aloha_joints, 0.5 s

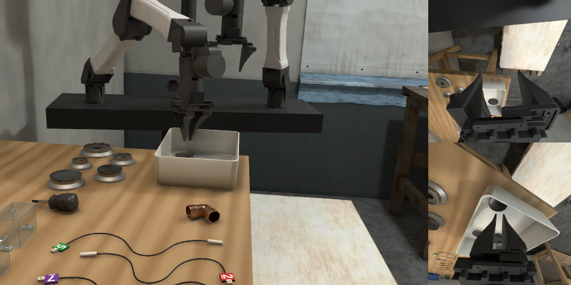R joints 35 53 53 65 93 19, 452 -22 61, 16 5 -99, -27 96 0, 13. L joints 41 8 88 83 90 42, 252 97 210, 2 -1 -100, -2 100 -2, 75. Camera 1573 -88 384, -95 11 -29, 11 99 5
[0.710, 0.132, 1.544, 1.441, 1.572, 0.727, 1.00, 0.606, 0.922, 0.931, 1.126, 1.625, 0.332, 0.17]

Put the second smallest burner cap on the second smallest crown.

[0.710, 0.132, 1.544, 1.441, 1.572, 0.727, 1.00, 0.606, 0.933, 0.950, 1.100, 1.632, 0.357, 0.17]
